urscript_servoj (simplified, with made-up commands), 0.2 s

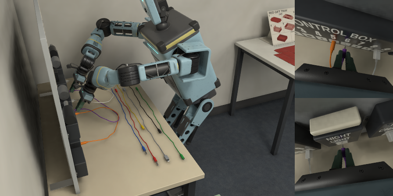R joints 121 37 -117 97 -126 52 -101, 632 -209 85, 58 0 -81, 0 -100 0, 12. L joints 118 10 -114 83 -122 61 -91, 630 19 83, 58 0 -82, 0 -100 0, 11. Torso joints 428. Base. Camera 720 1458 1007, -28 -80 -53, -94 35 -3
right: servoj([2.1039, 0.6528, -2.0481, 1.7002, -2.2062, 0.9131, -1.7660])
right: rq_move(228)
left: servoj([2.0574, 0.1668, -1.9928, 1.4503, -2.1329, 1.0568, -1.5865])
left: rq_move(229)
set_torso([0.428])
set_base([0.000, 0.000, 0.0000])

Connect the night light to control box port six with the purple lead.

right: servoj([2.1009, 0.6436, -2.0455, 1.6742, -2.1931, 0.9033, -1.7835])
right: rq_move(255)
left: servoj([2.0542, 0.1630, -1.9911, 1.4282, -2.1256, 1.0480, -1.6046])
left: rq_move(255)
set_base([0.000, 0.000, 0.0001])
